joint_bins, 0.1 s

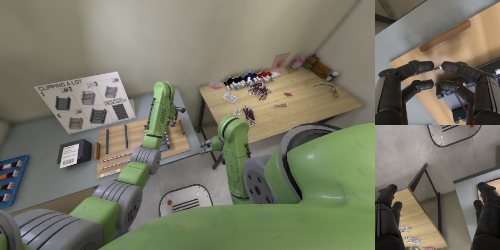R joints 5 -65 70 117 109 159 32, 282 -220 112, 9 -3 -100, 29 96 0, 126, tips 18 -79 144, 18 78 144, -18 78 144, -18 -78 144. L joints -26 26 20 68 122 149 120, 541 -38 65, 0 -5 -100, -90 43 -2, 11, tips 18 13 131, 18 -13 131, -18 -14 131, -18 13 130. Torso joints 681. Base. Camera 99 -19 714, 51 -13 -85, -25 -97 0

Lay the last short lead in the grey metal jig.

128 128 128 128 128 128 128 255 128 128 128 128 128 128 128 128 128 128 128 128 129 131 129 124 129 126 115 21 128 128 128 128 128 128 128 128 128 128 128 128 128 128 128 128
